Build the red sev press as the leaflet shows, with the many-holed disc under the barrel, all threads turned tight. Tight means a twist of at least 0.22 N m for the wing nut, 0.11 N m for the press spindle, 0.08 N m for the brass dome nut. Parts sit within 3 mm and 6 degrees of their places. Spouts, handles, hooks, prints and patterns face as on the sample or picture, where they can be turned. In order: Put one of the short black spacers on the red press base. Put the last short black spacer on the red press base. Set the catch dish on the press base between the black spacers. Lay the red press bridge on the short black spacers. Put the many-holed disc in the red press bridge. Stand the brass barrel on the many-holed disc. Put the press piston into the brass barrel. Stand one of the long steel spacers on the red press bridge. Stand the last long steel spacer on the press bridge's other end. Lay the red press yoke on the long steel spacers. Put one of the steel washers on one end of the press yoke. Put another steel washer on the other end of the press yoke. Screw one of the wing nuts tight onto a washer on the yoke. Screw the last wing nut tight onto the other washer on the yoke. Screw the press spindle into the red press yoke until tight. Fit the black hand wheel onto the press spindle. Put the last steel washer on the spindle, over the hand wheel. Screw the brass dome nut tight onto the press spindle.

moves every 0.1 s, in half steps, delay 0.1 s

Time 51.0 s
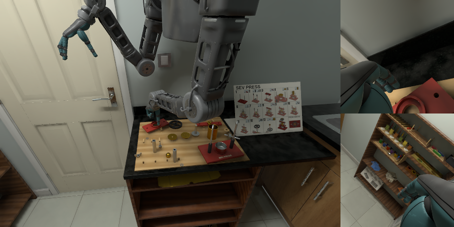C530 R401535425500600499406500465096t515488623i521606624m504606625r487607622e460558474 L471639457500600500554500416083t515503624i524404626m506404625r490460566e523561360

L501500501
hold
hold
L501508501
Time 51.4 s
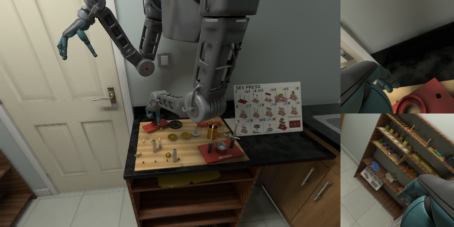C530 R401535425500600499406500465096t515488623i521606624m504606625r487607622e460558474 L471639457499600500556501417083t515503624i524404626m506404625r490460566e524562360

L501518501e483498499
L500534500e473498500
L497542497e476498506
L501536499
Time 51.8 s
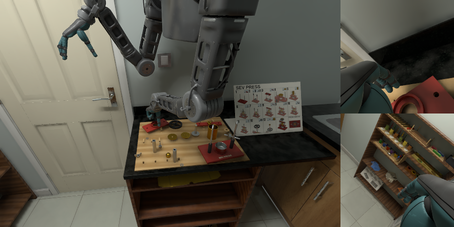C530 R401535425500600499406500465096t515488623i521606624m504606625r487607622e460558474 L471644457499600500556501417083t515503624i524404626m506404625r490460566e520561361

L503522500t500494500i500505500m500506500
L500510500i500510500m500510500
Lt500495500i500504500m500505500
Lt500495500i500504500m500505500
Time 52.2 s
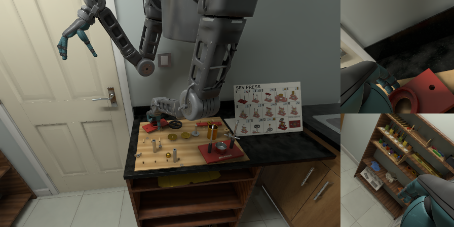C530 R401535425500600500406500465096t515488623i521606624m504606625r487607622e460558474 L471648457499600500556501417072t515498624i524411626m506411625r490460566e519561362

L500500500t500493501i500501500m500502500
Lt501482500i499507500m500508499r500499498
Lt501471498i499513500m500513498r500500497
Lt501470497i499514500m500515498r500500497
Lt501470496i499515499m500516497r500500497
Lr500500497
Lr500500497
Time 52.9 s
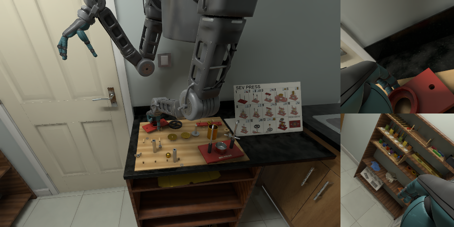C530 R401535425500600499406500465096t515488623i521606624m504606625r487607622e460558474 L471648457499600500556501417068t515495624i524412626m507412625r490460562e519561362

L500498500t502470497m499515498r500499497
L500488500t502472497i499513499m499514498r500499497
L501474499t502475498i499512500m499513498
L512450492500502500500t502476498i499511500m500512498r500499498
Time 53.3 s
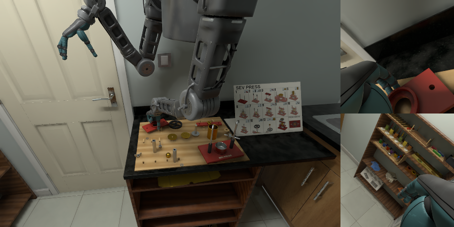C530 R401535425500600499406500465096t515488623i521606624m504606625r487607622e460558474 L471646457499600500556500417068t515495624i524412625m506412625r490459558e520561361

L528432483500504500500t501478499i499510500m500511499
L553432466500506500500r500499499
L575442454500508500500r500499499
L586450447500510500500t501476498i500511500m500512498
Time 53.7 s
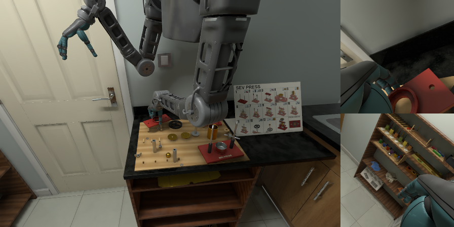C530 R401535425500600499406500465096t515488623i521606624m504606625r487607622e460558474 L479634452499600500553501415069t515496624i523412625m506412625r490458556e528562349

L588450445500510500500t501472497i500513500m500514498
L587450444500510500500t501470497i499514500m500515498e547486420
L588452442499510499500t501471497
L587452444499510499500t501472497m500514498
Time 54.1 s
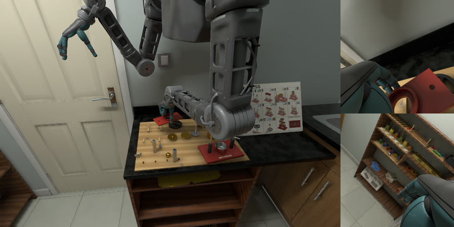C530 R402535425500600499406500465096t515488623i521606624m504606625r487607622e460558474 L497624441499600501547501412068t515495624i524412626m506412625r490457556e538560332

L588452445500510500500
L588452445500510500500
L589452444500510500500
L588452445500510500500
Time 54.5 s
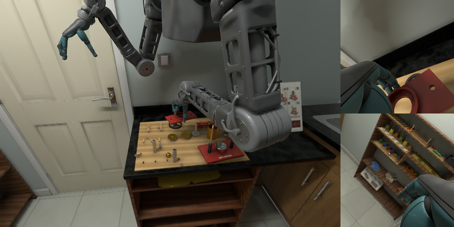C530 R401535425500600499406500465096t515488623i521606624m504606625r487607622e460558474 L515615429500600501541501409068t515495624i524412626m507412625r490457556e549552318

L589452444499510499500
L588452442499510499500
L588452442500510500500
L589458444500510500500e533430435
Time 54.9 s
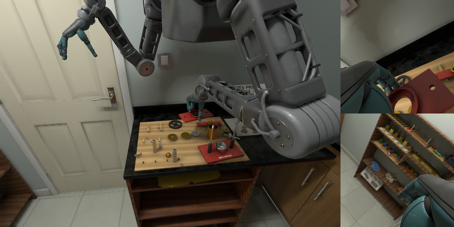C530 R401535425500600499406500465096t515488623i521606624m504606625r487607622e460558474 L533605417500600501534501406068t515495624i524412626m507412625r490457556e559540305

L591468443500512500500
L591490443499512499500
L588508445499510499500
L569516457500508500500
